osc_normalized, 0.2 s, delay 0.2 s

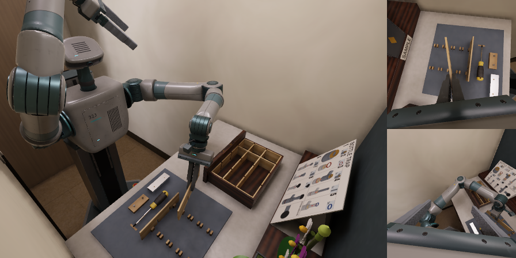R 276 89 677, 18 67 -72, 84 -48 -24, 128. L 627 5 178, 9 -34 -94, -97 -26 0, 5. Base. Camera 914 -410 849, -45 66 -60, 81 58 3

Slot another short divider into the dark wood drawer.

[0.000, 0.002, 0.000, 0.000, 0.000, 0.000, -1.00, 0.092, 0.338, -0.001, 0.008, -0.003, 0.272, 1.00, 0.000, 0.000, 0.000]
